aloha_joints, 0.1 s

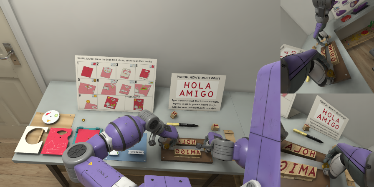R joints 77 35 -85 122 20 -99 100, 430 -77 44, 0 1 -100, 95 -30 0, 16, tips 13 32 123, 25 61 125, 6 64 125, -10 43 56. L joints 76 54 -72 108 85 -52 -32, 432 114 55, -1 0 -100, -22 98 1, 34, tips 15 -22 125, 23 -71 126, 6 -71 125, -10 -40 66. Torso joints 458. Base. Camera -17 260 894, 67 -1 -74, 4 -100 5
[1.330, 0.937, -1.258, 1.889, 1.484, -0.916, -0.560, 0.35, 0.015, -0.022, 0.125, 0.023, -0.071, 0.126, 0.006, -0.071, 0.125, -0.010, -0.040, 0.066, 1.340, 0.606, -1.487, 2.129, 0.348, -1.726, 1.740, 0.16, 0.013, 0.032, 0.123, 0.025, 0.061, 0.125, 0.006, 0.064, 0.125, -0.010, 0.043, 0.056, 0.458, 0.000, 0.000, 0.000]

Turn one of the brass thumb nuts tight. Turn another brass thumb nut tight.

[1.331, 0.937, -1.258, 1.890, 1.483, -0.916, -0.559, 0.35, 0.015, -0.023, 0.125, 0.024, -0.071, 0.125, 0.006, -0.071, 0.125, -0.010, -0.040, 0.066, 1.332, 0.591, -1.480, 2.119, 0.348, -1.759, 1.766, 0.01, 0.024, 0.062, 0.110, 0.021, 0.045, 0.118, 0.005, 0.046, 0.117, -0.010, 0.043, 0.056, 0.458, 0.000, 0.000, 0.000]
